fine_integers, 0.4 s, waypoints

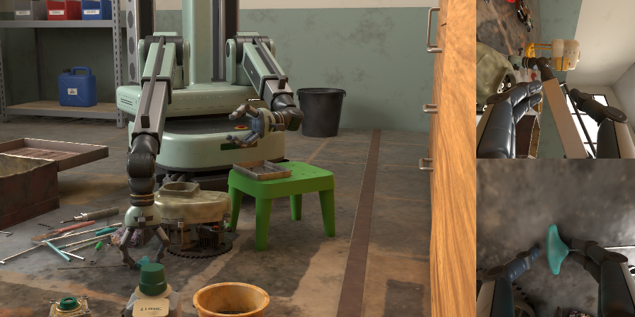R 638 -460 17, 7 -2 -100, -30 -95 0, 50, tips 0 -34 146, 12 33 147, -12 33 146. L 547 -156 327, 26 -97 0, -1 0 100, 42, tips 0 30 145, 12 -29 147, -12 -29 147. Camera 1989 -900 585, -87 45 -21, 46 89 0
63823,-45996,1739,30912,-4760,1198,5010,0,-3444,14557,1151,3275,14684,-1152,3277,14611,54693,-15601,32670,15628,2030,2135,4209,0,3013,14519,1151,-2906,14687,-1152,-2906,14680

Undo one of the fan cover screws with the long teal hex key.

63822,-45999,1617,30928,-4761,1207,4087,0,-2946,14558,1151,2775,14684,-1151,2757,14691,54707,-15617,32633,15638,2018,2127,4239,0,3058,14566,1151,-2864,14704,-1152,-2880,14723
